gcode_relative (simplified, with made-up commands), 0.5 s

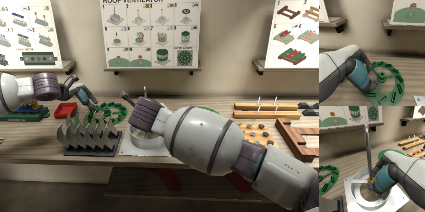R 761 55 65, 20 50 -84, 93 -37 1, 7, tips 22 39 153, 24 76 154, 9 55 79. L 800 357 60, 35 -40 -85, -76 -65 -1, 29, tips 21 -24 153, 22 -92 155, 8 -54 93. Base. Camera 196 -264 574, 75 36 -55, 41 -91 -3

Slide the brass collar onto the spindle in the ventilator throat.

T1 G91 G1 X-6.4 Y-16.2 Z5.1 A-0.1 B0.2 C0.2 S15.6
T1 M100 (thumb) -0.1 -9.0 0.1
T1 M100 (index) -1.2 9.2 0.6
T1 M100 (middle) 0.0 0.0 1.0
T2 G91 G1 X0.0 Y0.0 Z0.0 A0.0 B0.0 C0.0 S29.3
